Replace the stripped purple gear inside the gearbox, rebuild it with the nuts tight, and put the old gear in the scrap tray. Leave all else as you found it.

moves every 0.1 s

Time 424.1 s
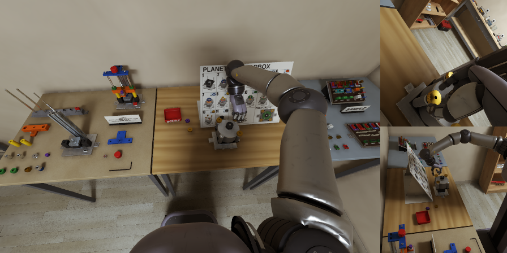C555 R553630351500600501535501406018t513518605i513560605m505537562r492534555e565562306

R499498499500424499500
R499498499500424499500
R499498499500424500500
R499499499499424500500
R498499499499424500500
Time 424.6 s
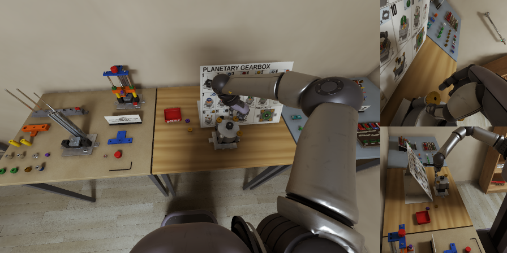C555 R554630351499600500599501489018t513518605i513560605m505537562r492534555e572551301

R498499499500424499500
R498501498500424500500
R497503498500424500500e547500462
R497504498500424500500
R497505498501428500500
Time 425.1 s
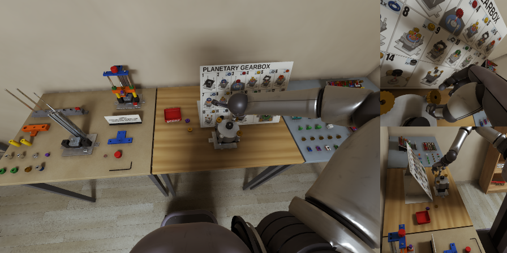C555 R553631351499600499555501583018t513518605i513560605m505537562r492534555e589548288

R498503499502448499500
hold
R498500500501489500500
hold
hold
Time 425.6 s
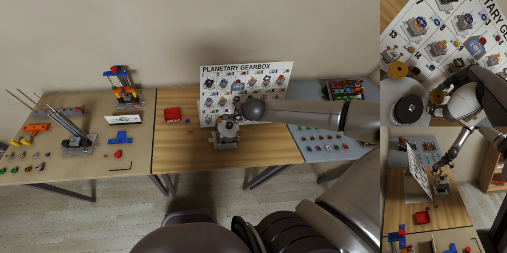C555 R553632351500600500512500599018t513518605i513560605m505537562r492534555e596549281

hold
hold
Rt500505500i500496500
hold
Rt499505500i499496500
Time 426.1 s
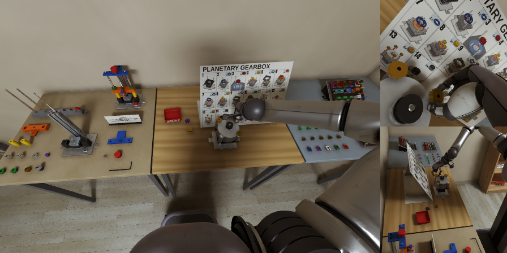C555 R553632351500600500512500599014t513521605i513558605m505537562r492534555e596549281

Rt499505500i499496500
Rt500501500i500499500
Rt501505499i501495499m500500499
Rt501510497i502491497m500500497r500500497
hold
R500499499500513500500t500511497i501490498m500500497
R500499499499537500500m500500497r500500498
R499499500499559500500r500500498
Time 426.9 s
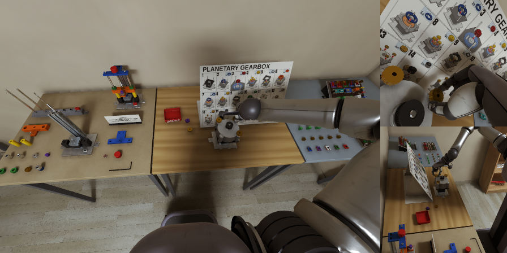C555 R553632351499600499535501594011t513523604i513556605m506537558r492534552e594549283

R499500500500572499500m500500497r500500498e459499541
R499500500501576499500
R500500499501578499500t502511497m500500498r500500498
R500499499500578499500m500500498
R499499498499578499500
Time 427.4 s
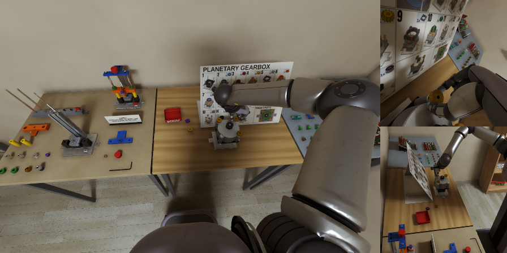C555 R554632351500600500599500512012t511521605i513554605m506537555r492534549e576551299

R499500498499578500500i501493498m500500498r500501498
R499500498500578500500
R499499499500578500500
R499500499500577500500
R499500499500577500500t504512497m500501499r500501499
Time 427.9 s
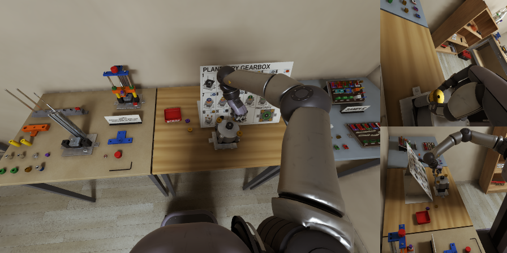C555 R553632351500600500554500416011t511522604i513555605m506537553r492535547e565561306

R499499499500577500500
R500499499500578500500
R500499499500578500500
R500499499500578500500
R500499499500578500500
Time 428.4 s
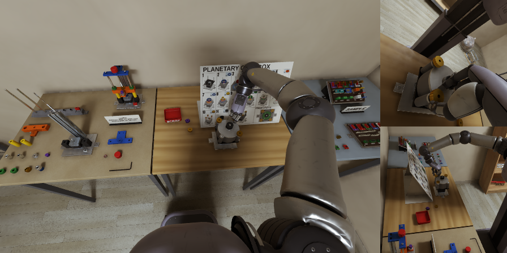C555 R553632351500600501448501415011t513523604i513555605m506538552r492536546e571567304

R500499499500578500500
R500499499500578500500
R500499499500578501500
R500499499501578501500
R499499499501565502500
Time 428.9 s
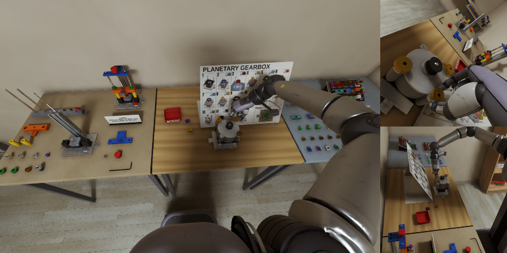C555 R553632351502600499400502499011t513524604i513557606m506538552r492536546e593562288

R498499499501541502500t502508498i501489497
R498499499
hold
hold
hold
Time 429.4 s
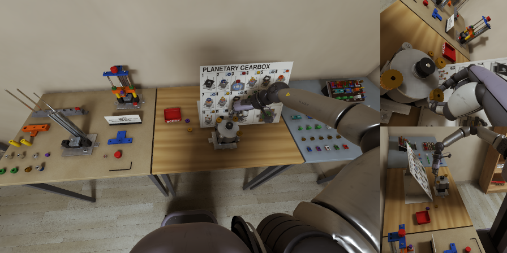C555 R553632351500600499406500534011t513523604i513556605m506538552r492536546e598561281

R499499499501494500500t501507498i501492498
R499499499501486499500t500502500i500497500
R500497499500466499500t500499500i500501500
R500495499500446499500t500498500i500502500
R499493499500432500500t500497500i501502500
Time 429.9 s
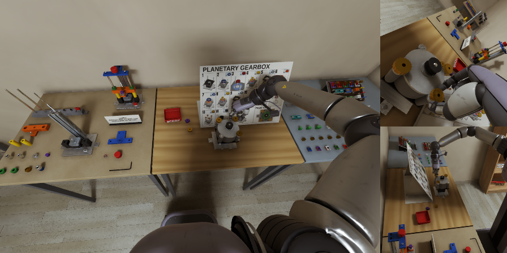C555 R553632351501600500400501493014t513522604i512560606m506538552r492536546e594562287

R498493499500426501500
R498494499499424501500
R498496498499424500500i500500499
R498498498499424500500t500499500m500499502r500499502
R498498498499424500500m500499505r500499504
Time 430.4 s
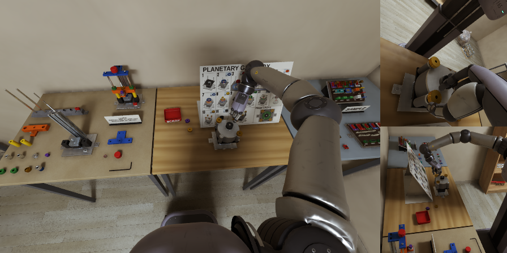C555 R553630351500600501460501408016t513520604i513560605m506538553r492536547e573566303

R499498499499424499500t500499500m500500506r500499504
R500498499500423499500m500500506r500499505
R500498500500423499500i500500501m500500505r500499505
R500498499500424499500m500499504
R499498499499424499500r500500503
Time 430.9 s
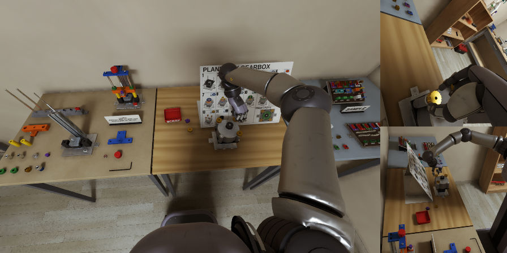C555 R554630351500600501564500423017t513519604i513560606m506537561r492534554e565561306

R499498499499424500500
R499499499499424500500r500500501
R499499499500424500500
R498499499500424500500
R497499498500424500500
